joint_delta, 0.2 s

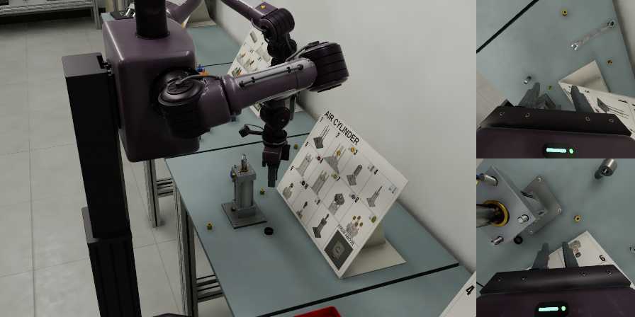R joints 103 6 -122 108 -58 4 40, 367 0 99, 0 -1 -100, 52 85 -1, 27. L joints 117 37 -117 112 -73 16 35, 446 152 225, 0 0 -100, 79 -61 0, 62. Torso joints 825. Base. Camera -151 -1211 966, 28 81 -52, 95 -32 0

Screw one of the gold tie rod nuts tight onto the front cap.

R483401485423530516357500 L507505474457507510688500 B500500500
